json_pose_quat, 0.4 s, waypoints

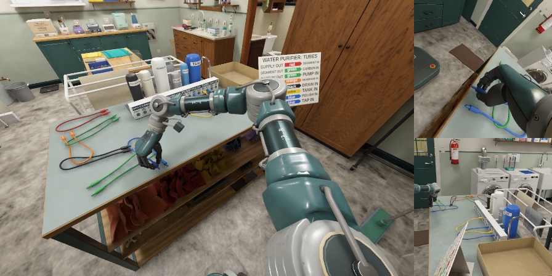R 528 -100 910, -6 -1 -100, -16 99 0, 8, tips 16 35 124, 24 58 126, 7 59 125, -10 42 56, -22 41 51. Base. Head -36 43. Camera 121 -53 1379, 59 -43 -68, -59 -81 0
{"arm": {"position": [0.528, -0.100, 0.910], "rotation": [0.029, 0.080, -0.996, 0.002], "gripper": 0.008, "thumb": [0.016, 0.035, 0.124], "index": [0.024, 0.058, 0.126], "middle": [0.007, 0.059, 0.125], "ring": [-0.010, 0.042, 0.056], "little": [-0.022, 0.041, 0.051]}, "base": [0.000, 0.000, 0.000], "head": [-0.627, 0.749]}

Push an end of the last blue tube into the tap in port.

{"arm": {"position": [0.476, -0.105, 0.958], "rotation": [0.030, 0.080, -0.996, 0.001], "gripper": 0.000, "thumb": [0.018, 0.056, 0.117], "index": [0.022, 0.047, 0.122], "middle": [0.005, 0.050, 0.121], "ring": [-0.010, 0.044, 0.056], "little": [-0.021, 0.041, 0.051]}, "head": [-0.626, 0.749]}
